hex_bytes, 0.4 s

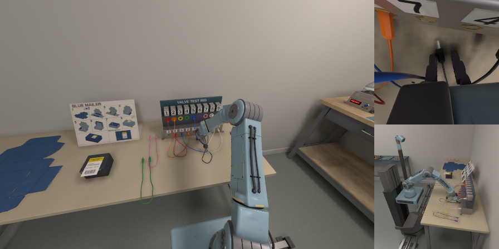R 80 656 679, -23 90 38, 86 0 51, 26. Base. Camera 671, 0 61 79, 100 0 0

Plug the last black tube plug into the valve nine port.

7FA80380C8087EA804FFF800800800
